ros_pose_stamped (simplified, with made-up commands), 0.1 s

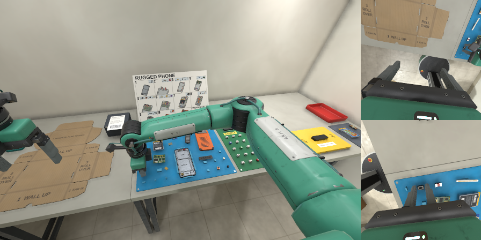R 492 72 23, 0 0 -100, 100 0 0, 23. L 432 324 236, 0 0 -100, 0 -100 0, 110. Base. Camera 139 -14 554, 77 -15 -62, -19 -98 0
right_pose: {position: {x: 0.4919, y: 0.0717, z: 0.0233}, orientation: {x: -0.706, y: -0.708, z: -0.001, w: 0.001}}
right_gripper: {position: 0.0230}
left_pose: {position: {x: 0.4319, y: 0.3239, z: 0.2359}, orientation: {x: 1.000, y: 0.000, z: -0.001, w: 0.000}}
left_gripper: {position: 0.1100}
base: {forward: 0.0000, left: 0.0000, turn_left: 0.000}

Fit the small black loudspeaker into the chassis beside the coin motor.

right_pose: {position: {x: 0.4917, y: 0.0718, z: 0.0214}, orientation: {x: -0.706, y: -0.708, z: -0.002, w: 0.001}}
left_pose: {position: {x: 0.4319, y: 0.3238, z: 0.2360}, orientation: {x: 1.000, y: 0.000, z: -0.001, w: 0.000}}
base: {forward: 0.0000, left: -0.0001, turn_left: 0.000}
